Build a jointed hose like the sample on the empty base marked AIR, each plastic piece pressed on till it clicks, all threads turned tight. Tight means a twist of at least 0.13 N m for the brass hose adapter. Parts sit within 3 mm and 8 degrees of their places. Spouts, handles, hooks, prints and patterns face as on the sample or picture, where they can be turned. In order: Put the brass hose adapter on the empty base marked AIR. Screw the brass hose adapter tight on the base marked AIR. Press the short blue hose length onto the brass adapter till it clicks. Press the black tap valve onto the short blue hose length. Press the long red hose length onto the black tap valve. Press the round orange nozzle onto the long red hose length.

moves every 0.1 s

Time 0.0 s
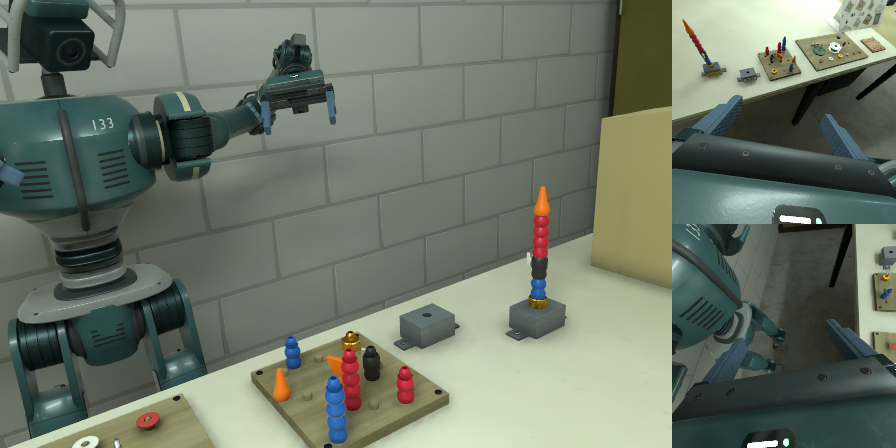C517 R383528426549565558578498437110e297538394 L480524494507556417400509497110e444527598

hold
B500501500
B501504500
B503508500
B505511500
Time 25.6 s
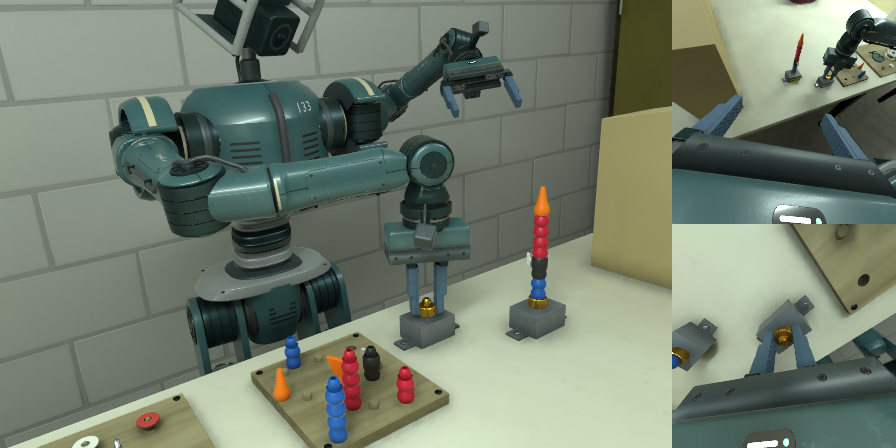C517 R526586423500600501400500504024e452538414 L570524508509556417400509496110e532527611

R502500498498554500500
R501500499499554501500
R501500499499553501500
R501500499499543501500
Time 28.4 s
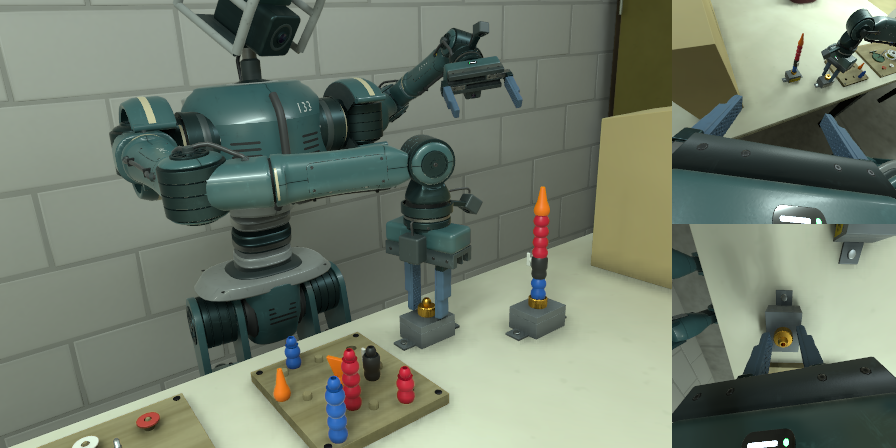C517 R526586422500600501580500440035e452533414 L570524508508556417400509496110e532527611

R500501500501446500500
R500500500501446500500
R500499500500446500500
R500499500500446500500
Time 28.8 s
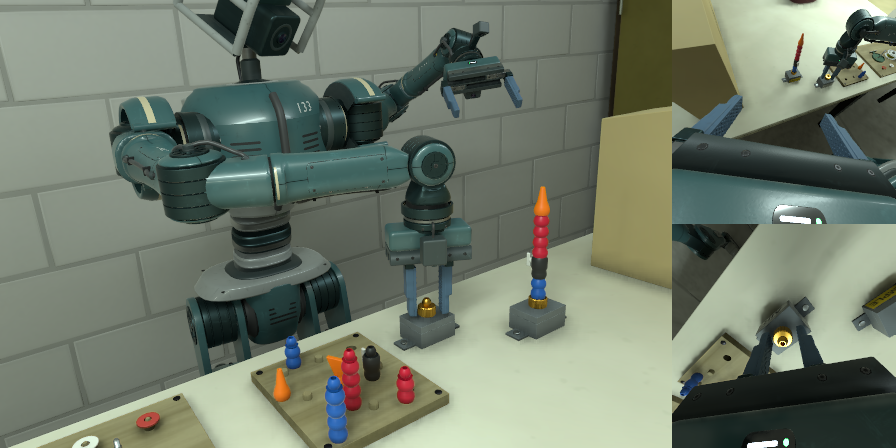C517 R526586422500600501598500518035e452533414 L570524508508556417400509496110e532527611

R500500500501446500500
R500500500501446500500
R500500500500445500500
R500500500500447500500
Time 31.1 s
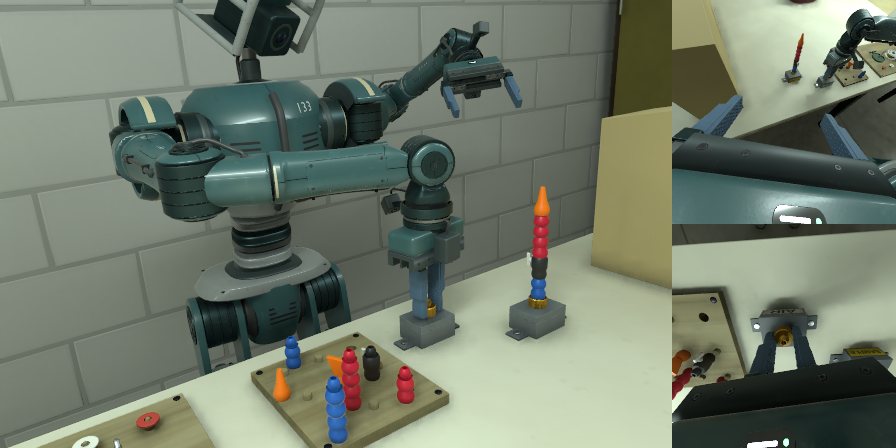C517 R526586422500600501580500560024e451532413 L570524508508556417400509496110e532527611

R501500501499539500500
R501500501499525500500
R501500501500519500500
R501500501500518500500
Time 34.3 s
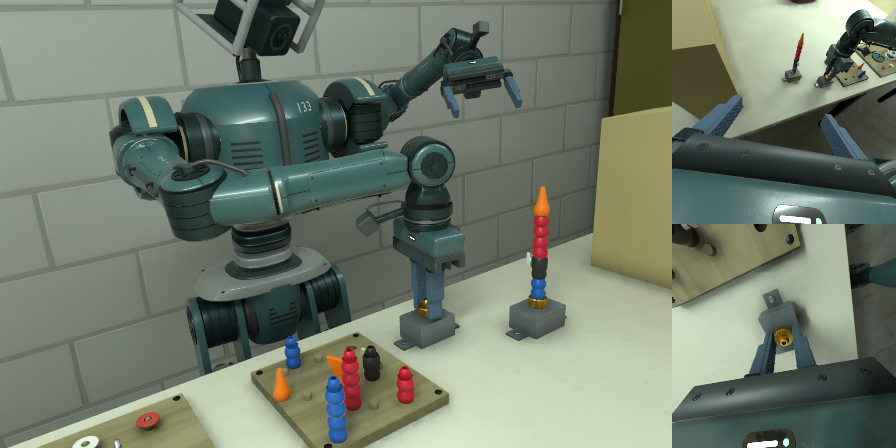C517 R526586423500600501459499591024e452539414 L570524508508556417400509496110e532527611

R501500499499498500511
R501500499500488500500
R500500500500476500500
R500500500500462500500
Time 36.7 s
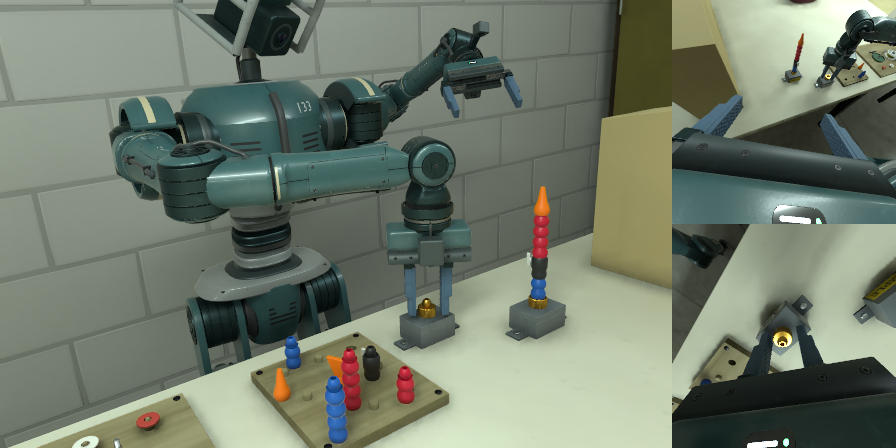C517 R527586422500600500600500508035e452533414 L570524508508556417400509496110e532527611

R500500500501445500500
R500500500501445500500
R500500500501446500500
R500500500500446500500
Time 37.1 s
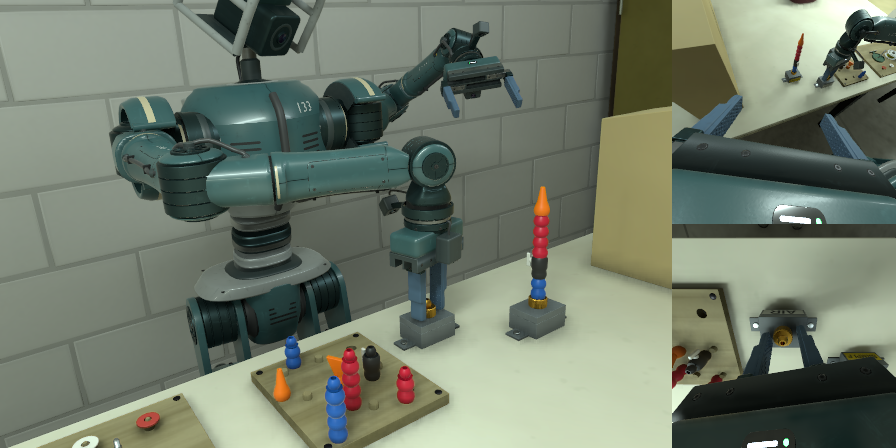C517 R527586422500600501562500579035e452532414 L570524508508556417400509496110e532527611

R500500500500448500500
R500500500501458500500
R500500500501469500500
R500500500500483500500
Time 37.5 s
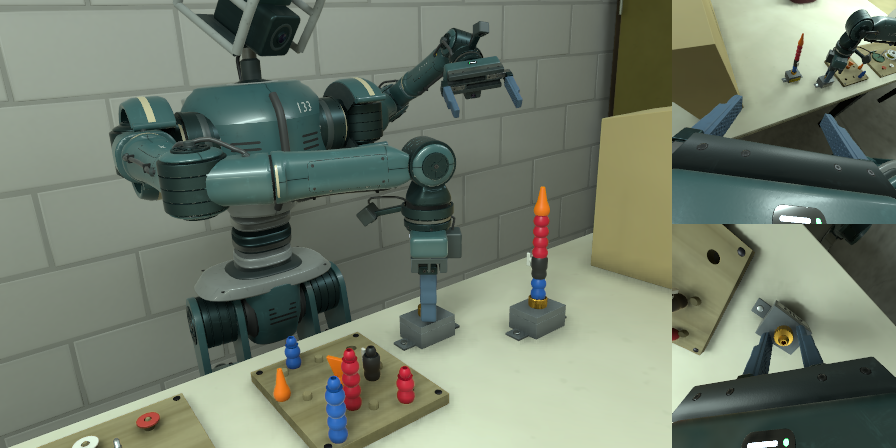C517 R526586422499600501509499600035e452532414 L570524508508556417400509496110e532527611

hold
hold
R500500500500501500486
hold
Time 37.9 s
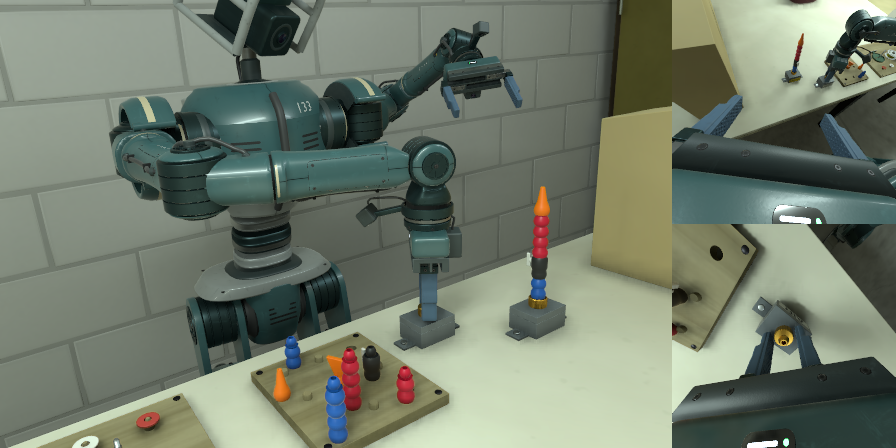C517 R526586422499600500508500600027e452532414 L570524508508556417400509496110e532527611

hold
hold
R500500500500500500495
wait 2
R500500500500511500500
R500500500500525500500
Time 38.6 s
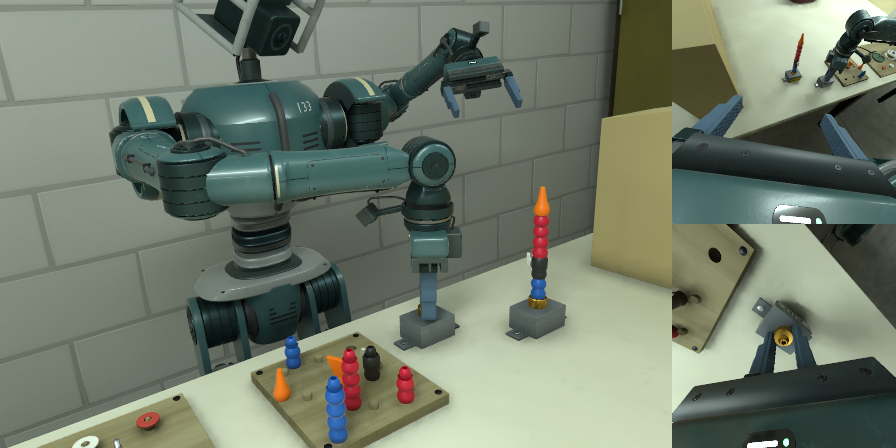C517 R526586422499600500514500599024e452532414 L570524508508556417400509496110e532527611

R500500500500538500500
R500500500499548500500e499504500
R500500500499553500500
R500500501499554500500
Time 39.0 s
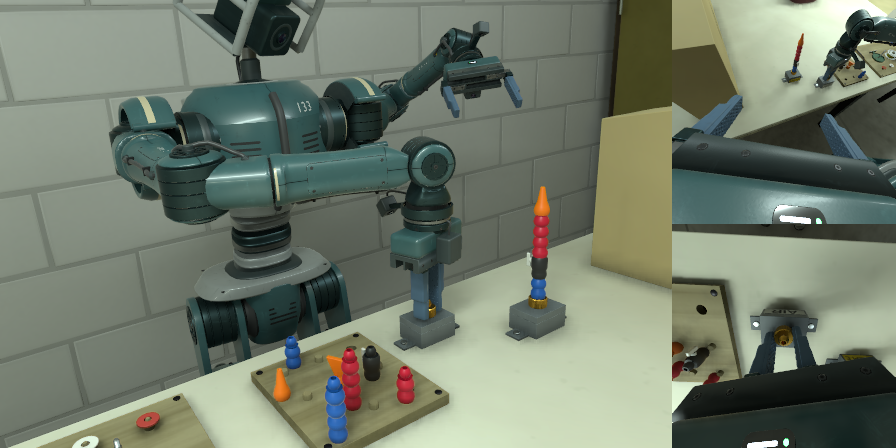C517 R526586422500600501574499567024e452533413 L570524508508556417400509496110e532527611

R501500501499554500500
R501500501499554500500
R501500501499554501500
R501500501499552501500
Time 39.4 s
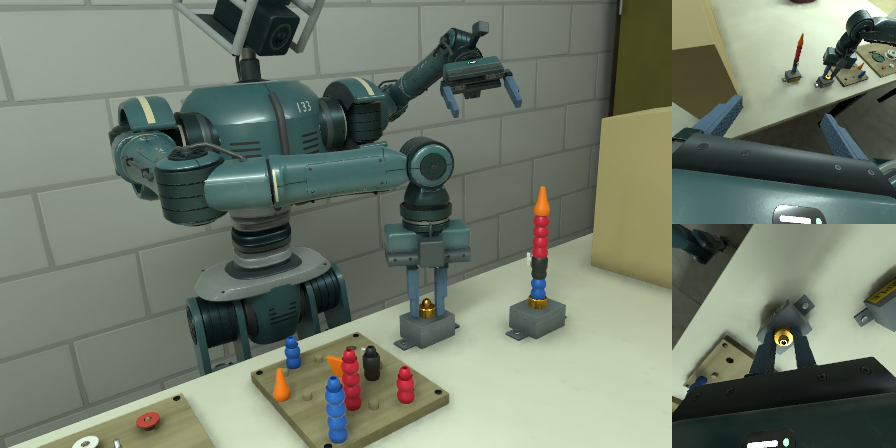C517 R526586422500600501600500492024e451533413 L570524508508556417400509496110e532527611

R501500500500479500500
hold
R501500500501475499500
hold
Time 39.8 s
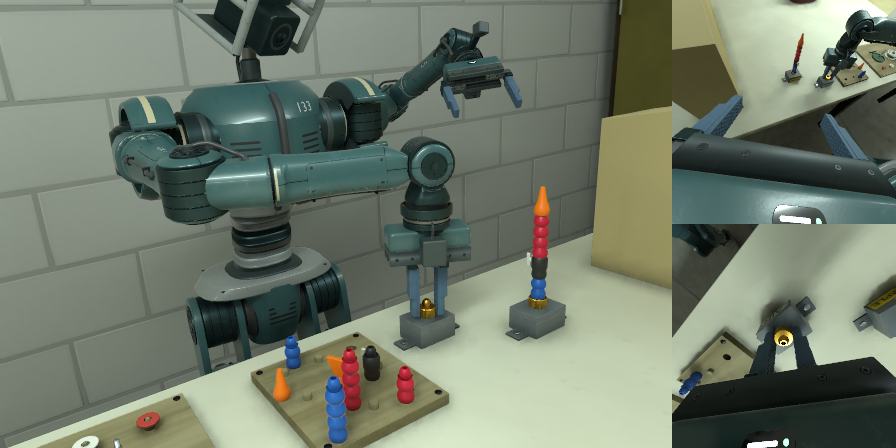C517 R526586422500600500600500510024e451533413 L570524508508556417400509496110e532527611

hold
R501500500500505499500
R501500500500511500500
R501500500500518500500
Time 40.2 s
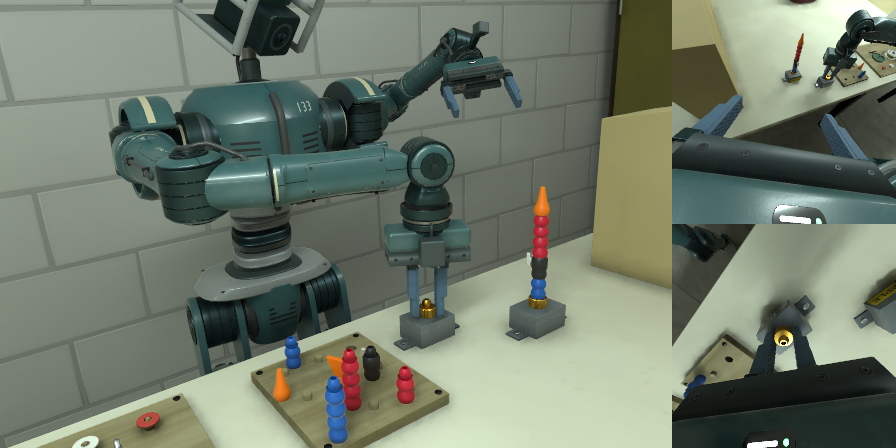C517 R526586422499600501600501502024e451533413 L570524508509556417400509496110e532527611

R501500500500523499500
R501500500500525500500
R501500500500525500500
R501500500500521500500
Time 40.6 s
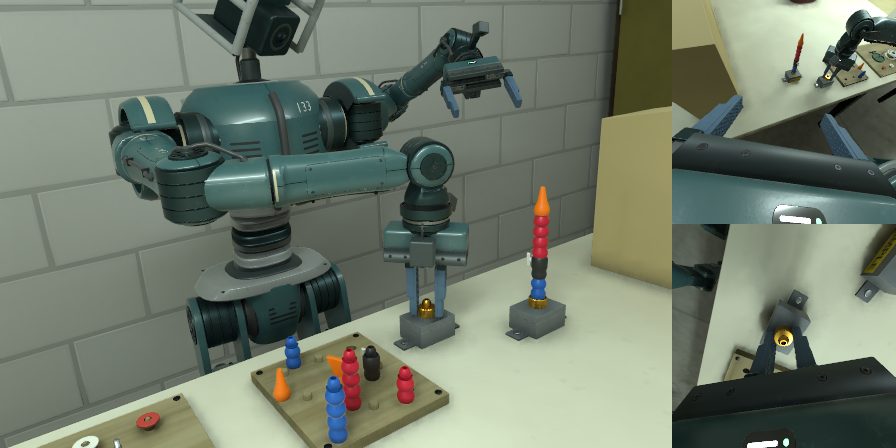C517 R526586422500600501595501467025e451533413 L570524508509556417400509496110e532527611

R501500500500515500500
R501500500499509500500
hold
hold
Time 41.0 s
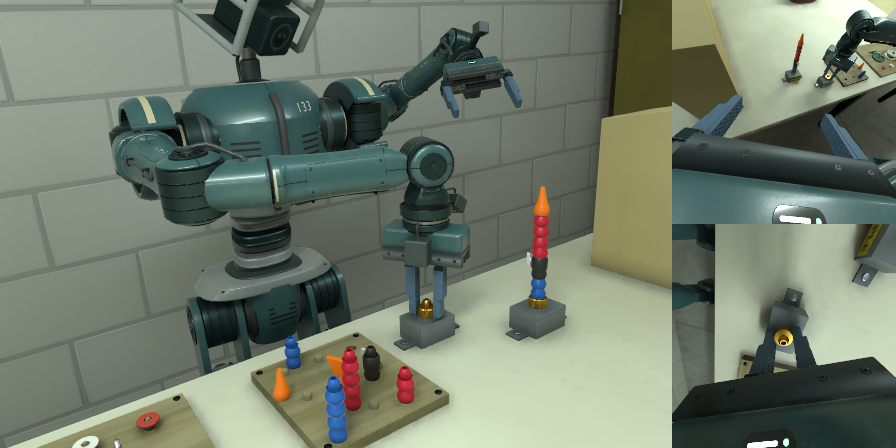C517 R526586422500600500589501455024e451533413 L570524508508556417400509496110e532527611

R502500500500501499512
hold
hold
R500500500500501500500
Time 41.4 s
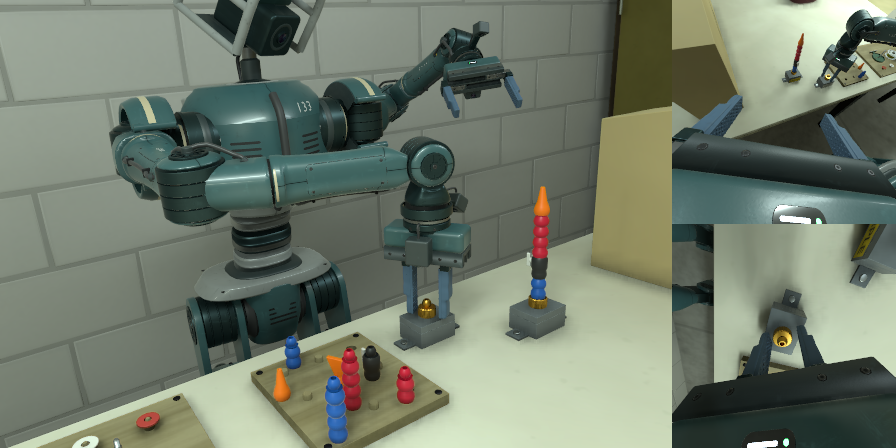C517 R527586422500600501589500455036e451533413 L570524508508556417400509496110e532527611

R499499500
R499492500
R499484500
R497480499501503499500
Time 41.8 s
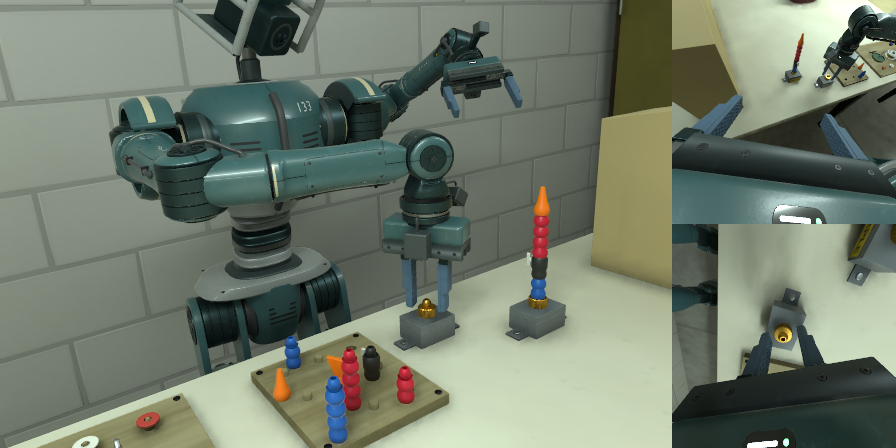C517 R526583422500600501589500454036e451532413 L570524508508556417400509496110e532527611

R493480497501507498500
R490486496502512497500
R489493496503516496500
R488498496504517495500
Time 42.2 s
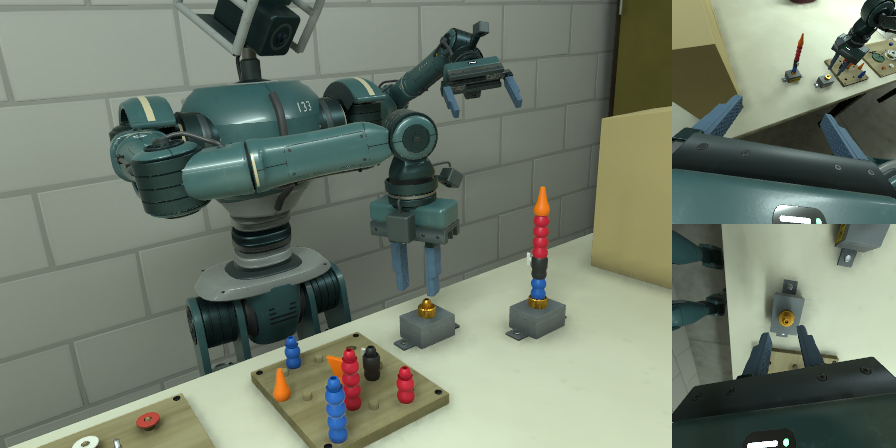C517 R523577421504600503582498442036e445530410 L570524508508556417400509496110e532527611

R486499495504517495500
R486499495503517495500
R487498495503517495500
R487498495503517495500
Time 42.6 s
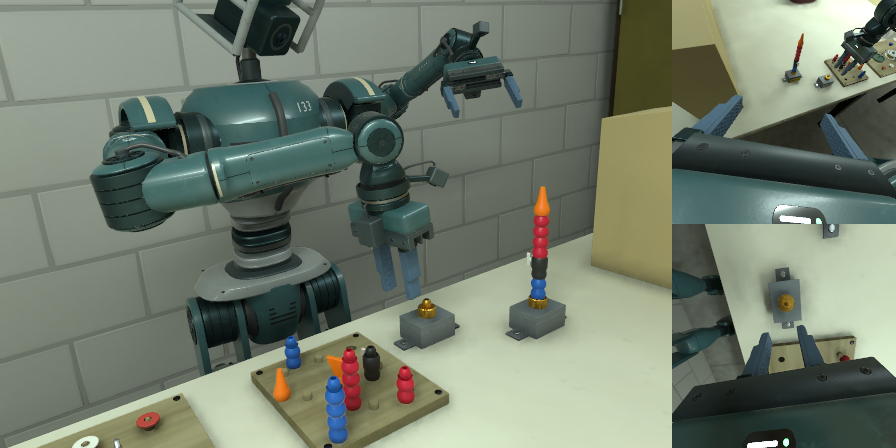C517 R516576419515599506561496421036e434532405 L570524508508556417400509496110e532527611

R486498495504517496500
R487498495504517496500
R487499494503517495500
R487499494503517495500
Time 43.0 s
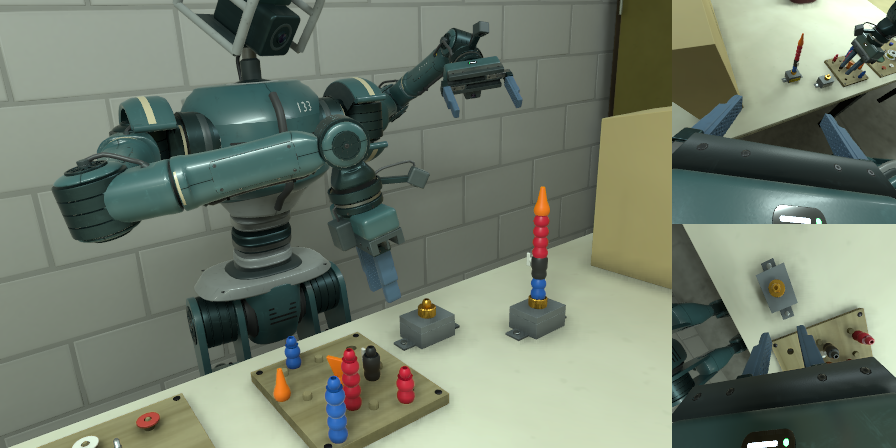C517 R510575416523597506537497407036e424534403 L570524508508556417400509496110e532527611

R486498494503517495497
R487498494503517495500
R487498494503517495500
R486498494501516495500
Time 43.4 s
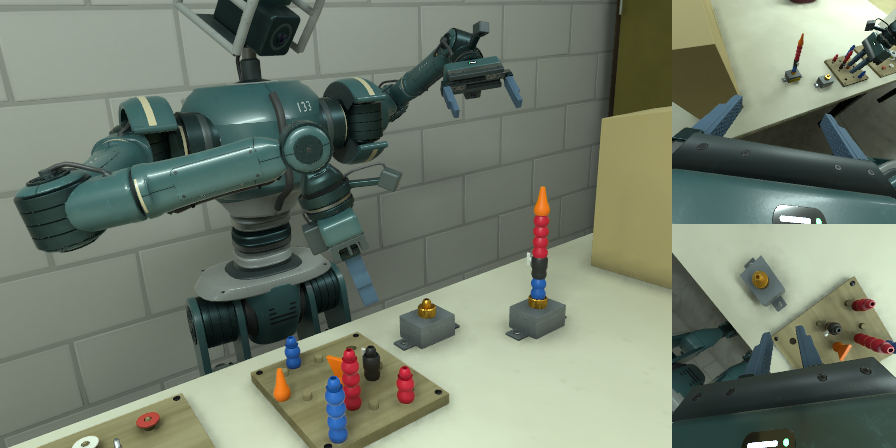C517 R504574413532595503511499401033e413536402 L570524508508556417400509496110e532527611

R486498493499516495500
R486498492498517495500
R487498492498517495500
R487497493497517494500
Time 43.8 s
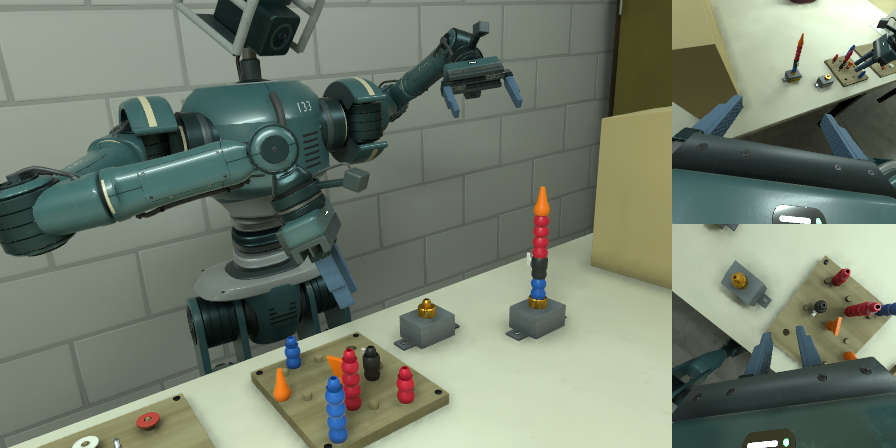C517 R498573410539592492486498401033e403536402 L570524508508556417400509496110e532527611

R486497492497517494500
R485498492498517495500
R485498492498517495500
R486498492498517495500
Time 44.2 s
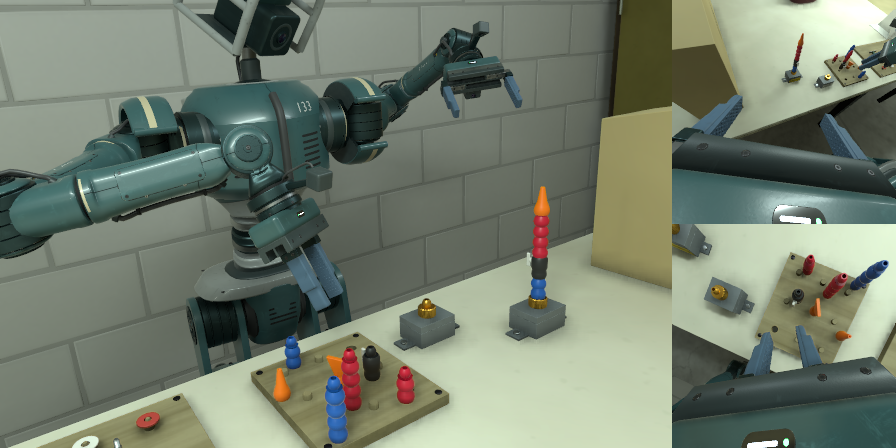C517 R492572407543587478460496408033e395537404 L570524508508556417400509496110e532527611

R485498492498517495500
R485498493498517495500
R485497493498517495500
R486498492498516495500
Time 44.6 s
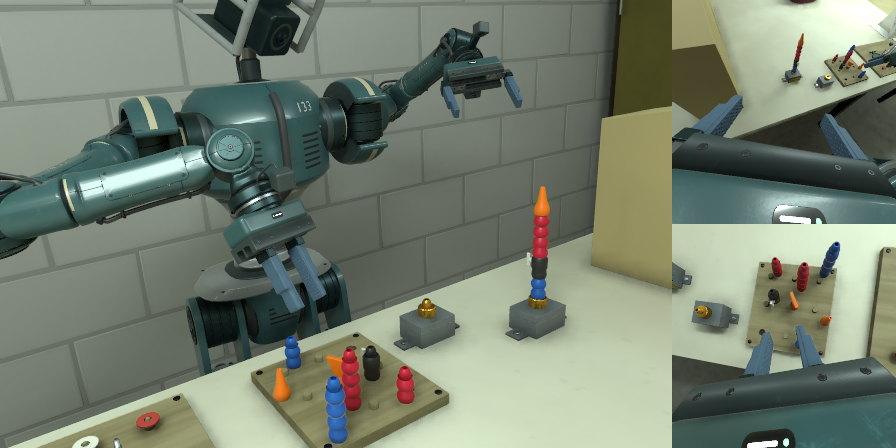C517 R485571403542583464437498422033e390538405 L570524508508556417400509496110e532527611

R487498493498515495500
R490499495499511497500
R494499497499507498500
hold
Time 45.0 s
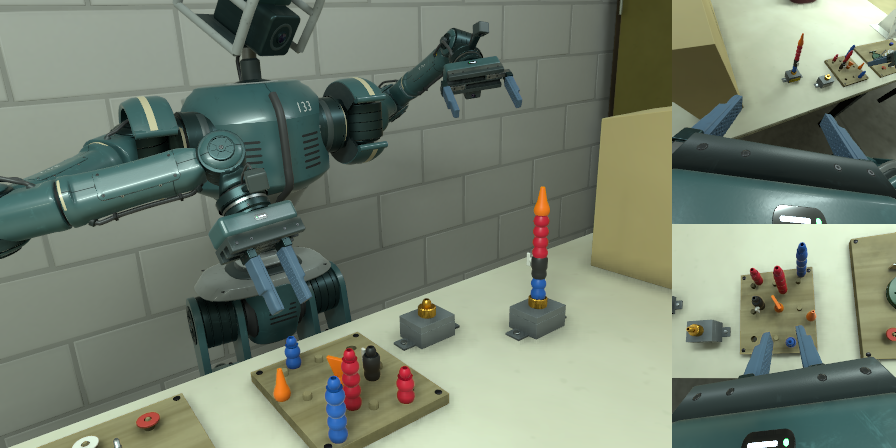C517 R481570401540580455425501434033e387538406 L570524508508556417400509496110e532527611

hold
R500500500
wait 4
R499507499500499500500
R499515499
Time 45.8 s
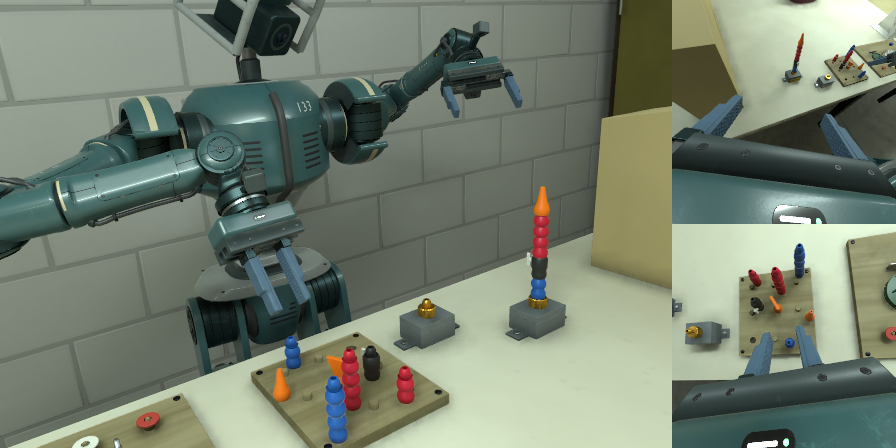C517 R480571401540580455425501434033e386539406 L570524508508556417400509496110e532527611

R499524499
R500529500
R500526500
R500520500
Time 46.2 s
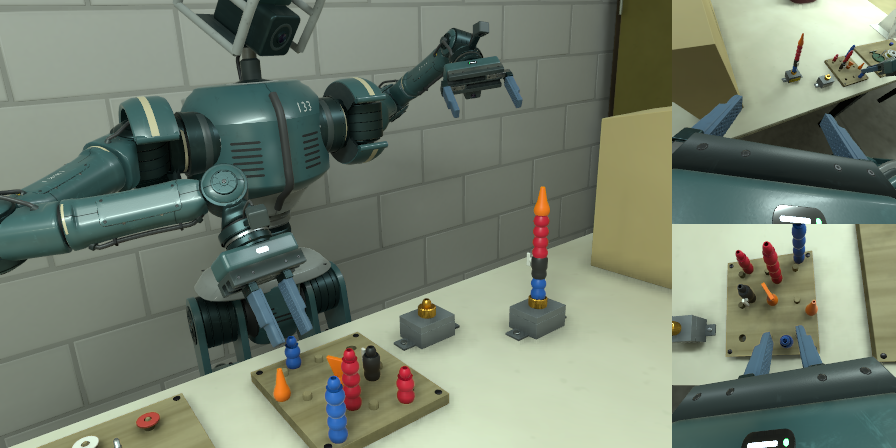C517 R480581400540580455425500434033e385544408 L570524508508556417400509496110e532527611

R499515500
R499513501
R500508501500499501500
hold
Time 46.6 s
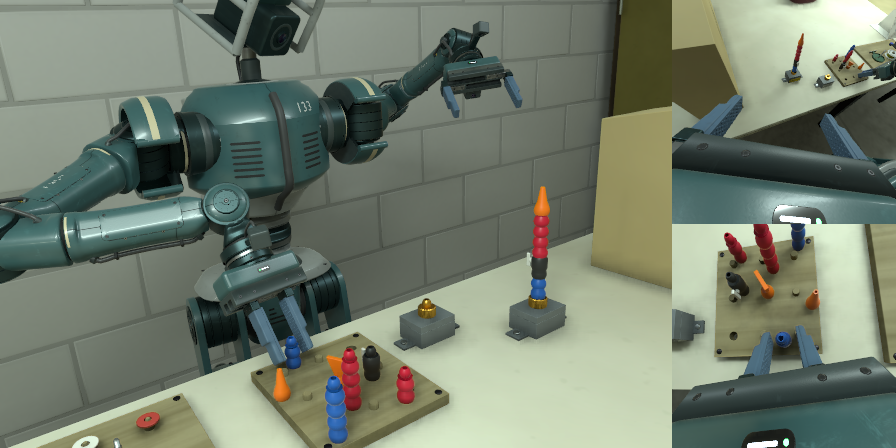C517 R480588400540580455425500434033e385547408 L570524508508556417400509496110e532527611

R500499500500500500500
R500499500
R500500500500500500467
Re500496499
hold
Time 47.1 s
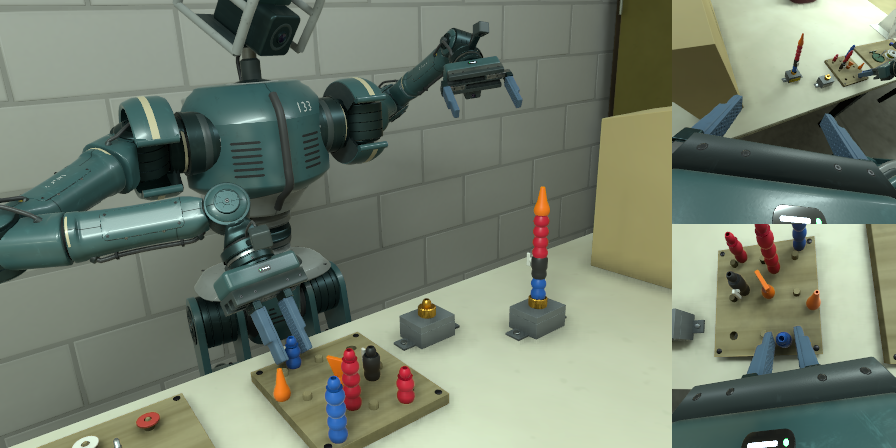C517 R480588401540580455425500434024e385546408 L570524508508556417400509496110e532527611

hold
hold
R500500500
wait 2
R500491500
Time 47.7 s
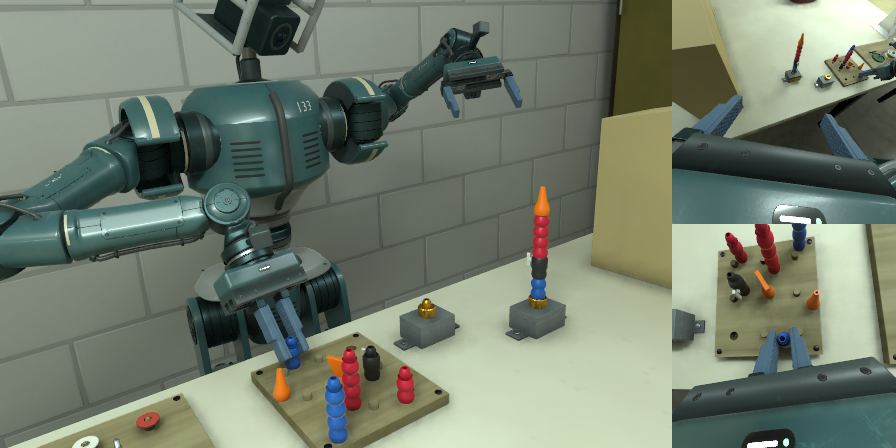C517 R480588400540580455425500434018e385546408 L570524508508556417400509496110e532527611

R503483501
R515480508500498500500
R530481517500496500500
R541486523500494500500
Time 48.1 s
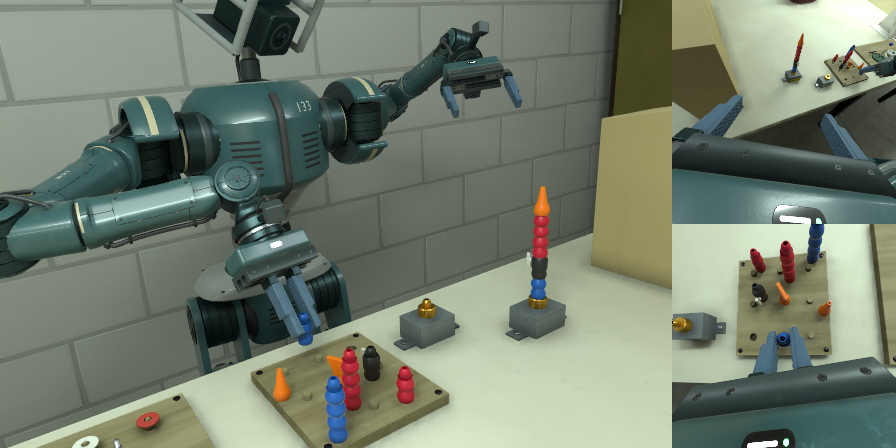C517 R487580404541580456427500431018e393544405 L570524508509556417400509496110e532527611

R546491526500493500500e551498492
R548492527499493499500
R547492527500493499500
R545492526500493500500
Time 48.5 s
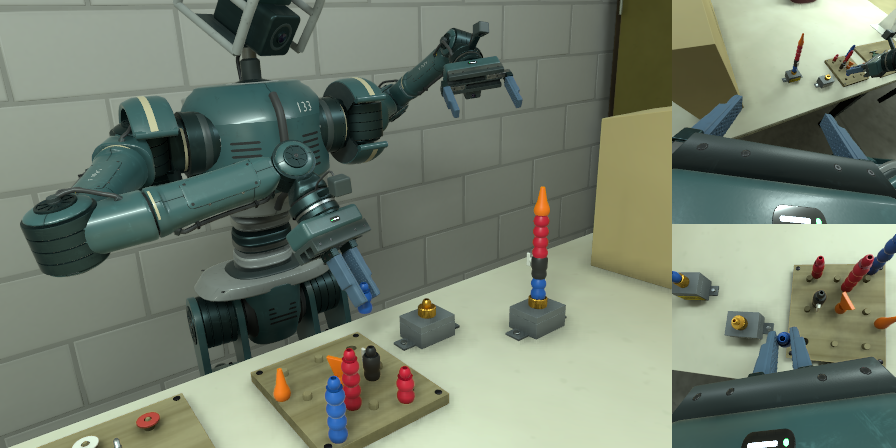C517 R508576416546580461435500424018e416543403 L570524508509556417400509496110e532527611

R542493524500494500500
R532495518500496499500
R519497511500497499500
R509499505
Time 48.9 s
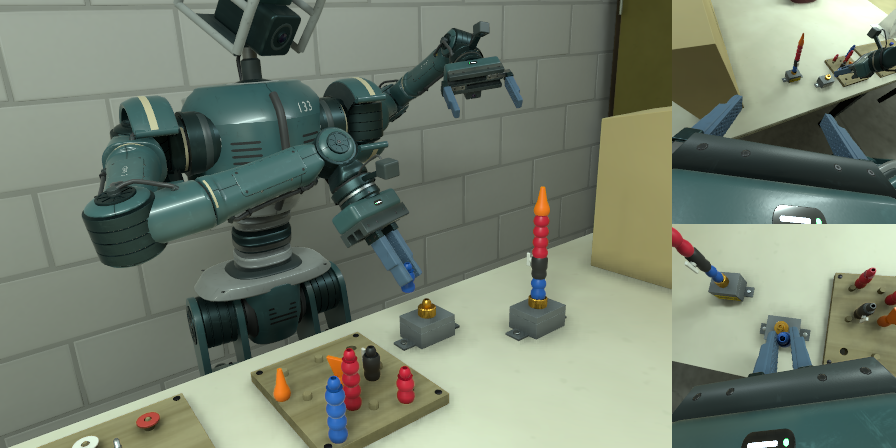C517 R521574424548580464440500420018e431543406 L570524508509556417400509496110e532527611

hold
hold
hold
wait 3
R505501496
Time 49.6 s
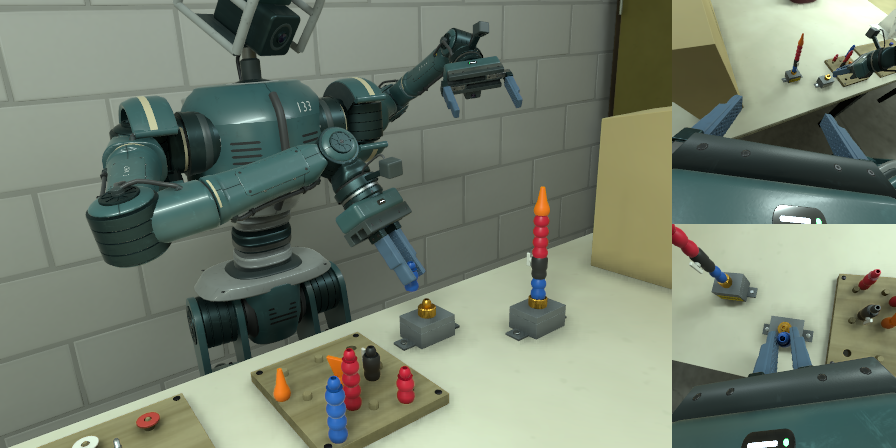C517 R522574425549580464441500420018e432543406 L570524508508556417400509496110e532527611

R510502492500500501500
R511506492
R510508494
R506509497
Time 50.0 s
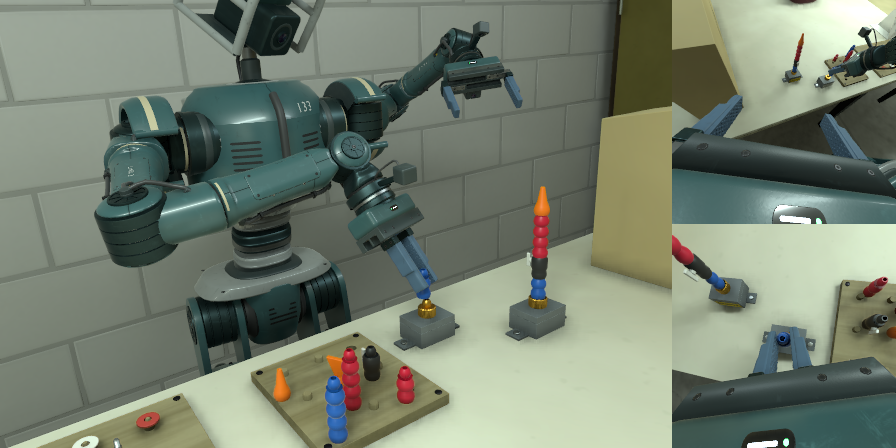C517 R527576421548580464441500420018e434543407 L570524508508556417400509496110e532527611

R501509499
R499509500
R499508499
R500505499
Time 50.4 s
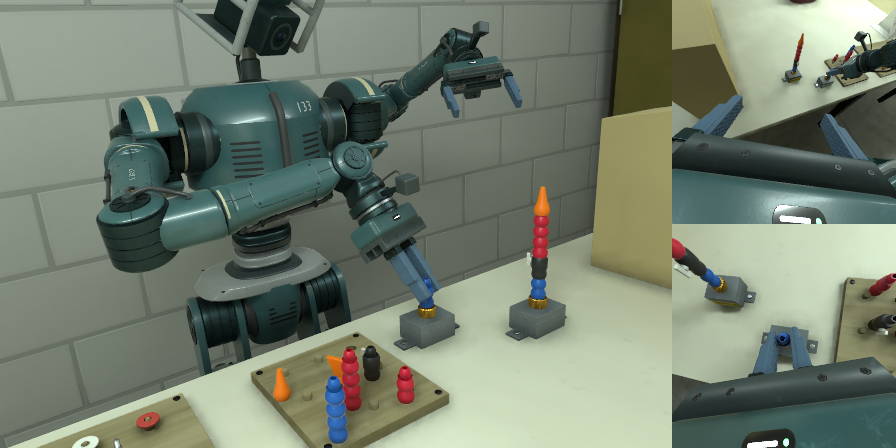C517 R527579421549580464441500419018e434545407 L570524508508556417400509496110e532527611

hold
hold
R500508500
R500511500501500502500
R500515500
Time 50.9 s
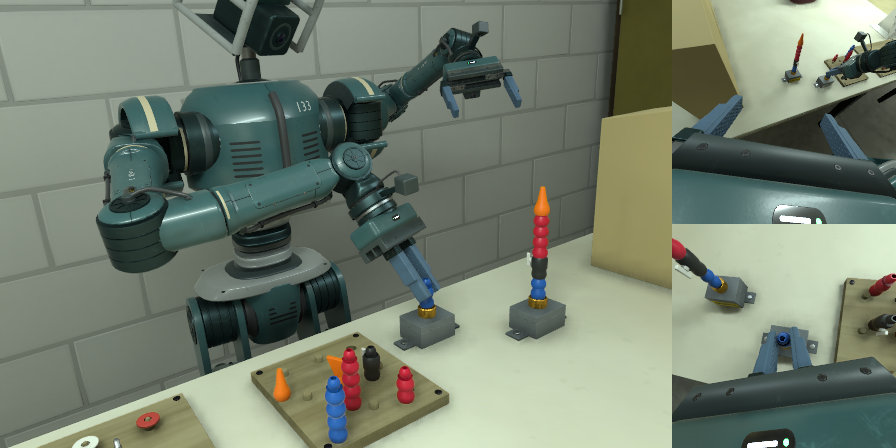C517 R527579421549579464441500420018e434545407 L570524508509556417400509496110e532527611

R500518500502500503500
R500520500
R500523500503500504500
R500525500
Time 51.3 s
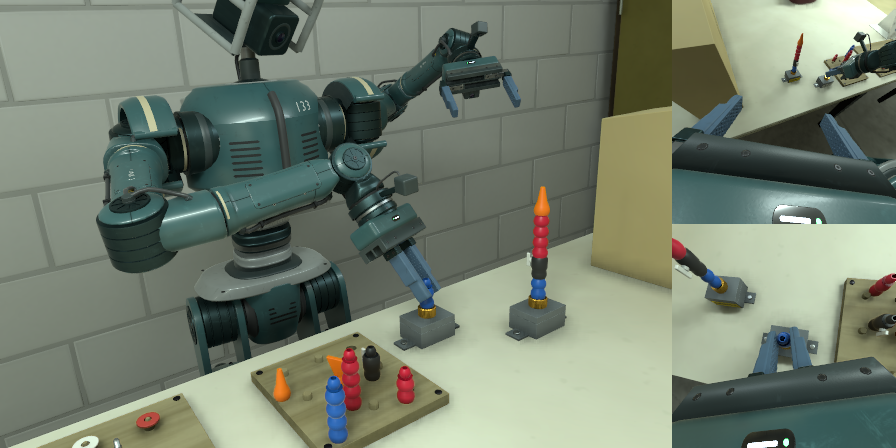C517 R527579421549579464441500420018e434546407 L570524509509556417401509496110e532527611

R500525499
hold
hold
R500520499e501503501
R500515499501500503500e501500500
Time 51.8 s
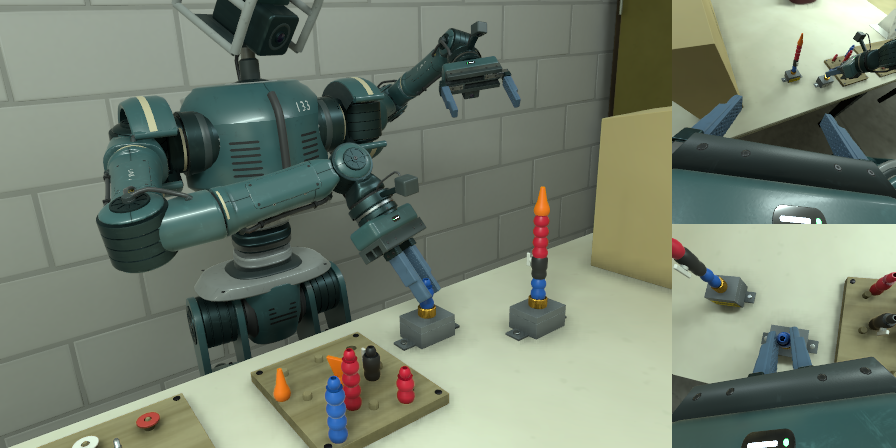C517 R527579421549579464440500420018e434545407 L570524509509556417401509496110e532527611

R500510500
R500505500501500502500
R500502500500500501500
R500499500
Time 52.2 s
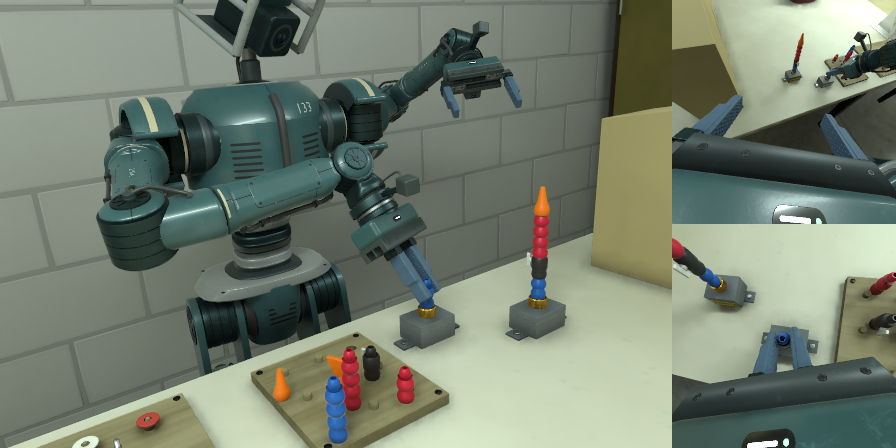C517 R527579421548580464440500420018e434545407 L570524508508556417400509496110e532528611

hold
hold
R500498500499500500515
hold
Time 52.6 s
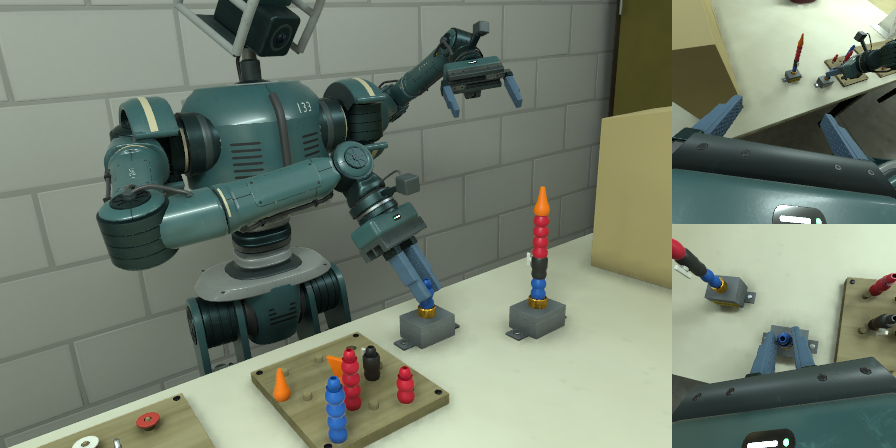C517 R527579421548580464440500420027e434544407 L570524508508556417400509496110e532527611

hold
R500501500
R498498501
R495492504
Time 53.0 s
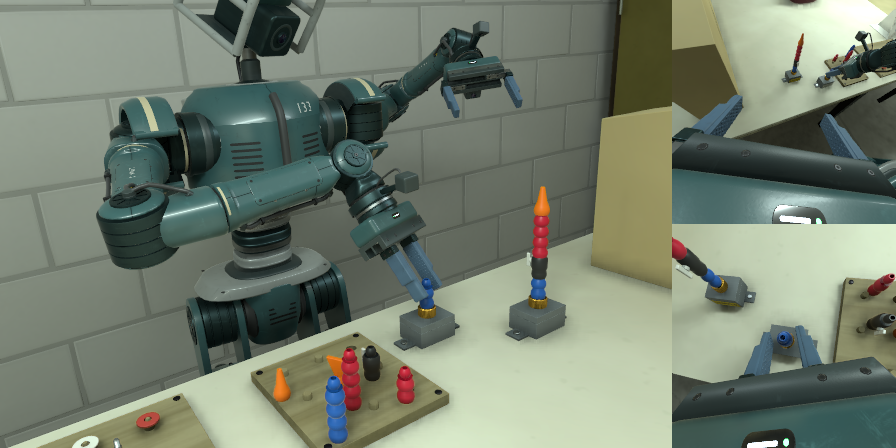C517 R527578422548580464440499420033e434544407 L570524508508556417400509496110e532527611

R489485504
R483478502500501500500
R480481490500504499500
R478490471499508499500
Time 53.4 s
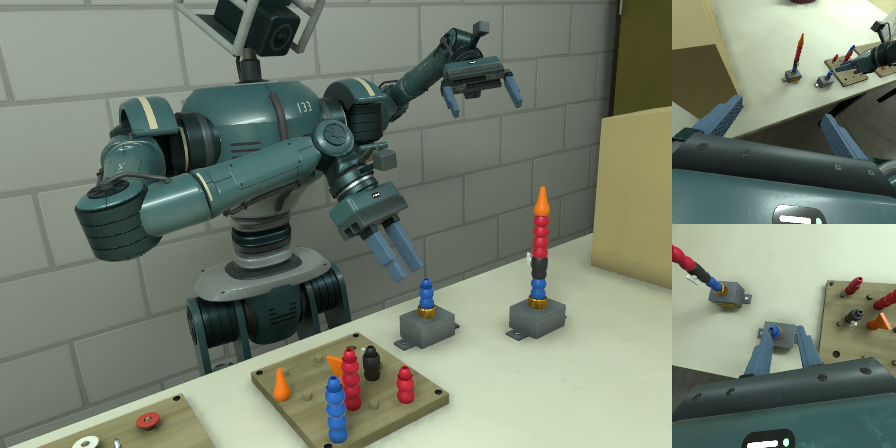C517 R519570419547579461437500422033e429540405 L570524508508556417400509496110e532527611

R478498458499511499500
R478500454499511499500
R479500456499511499500
R481500460499510499500
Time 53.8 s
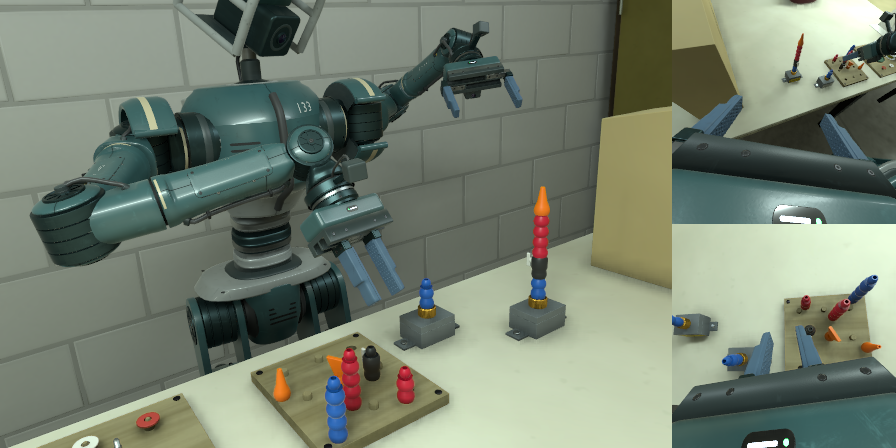C517 R510570400541578453425500434033e417540403 L570524508508556417400509496110e532527611

R485500467499508499500
R490500478499505500500
R494500488499503500500
hold
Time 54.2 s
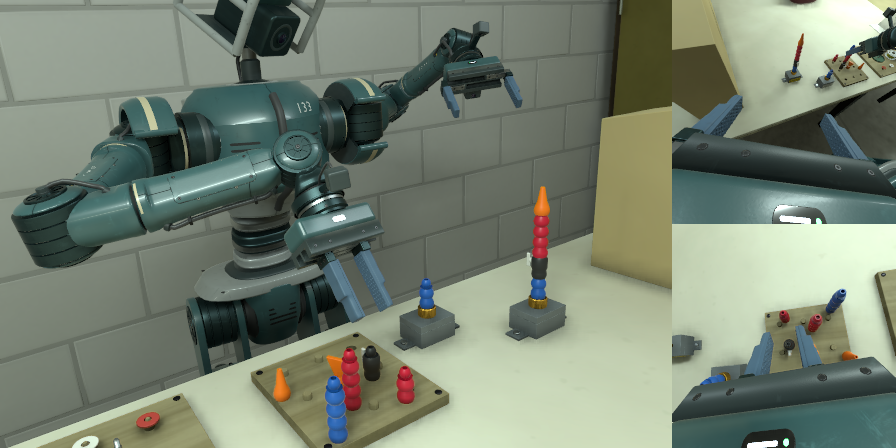C517 R506570391538577449420500439033e412540402 L570524508508556417400509496110e532527611

R500500499
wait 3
R500500501
hold
hold
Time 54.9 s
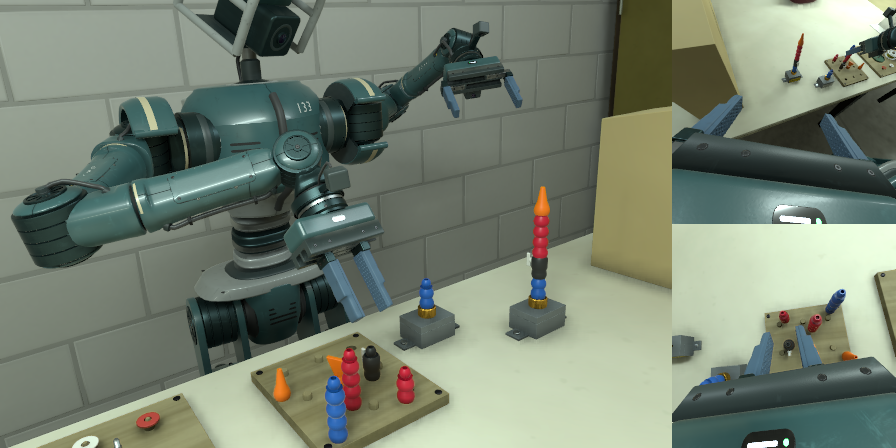C517 R506570391539577449421500439033e412540403 L570524508508556417400509496110e532527611

hold
R500508500
R500516501
R500525501e495509501
R500529500
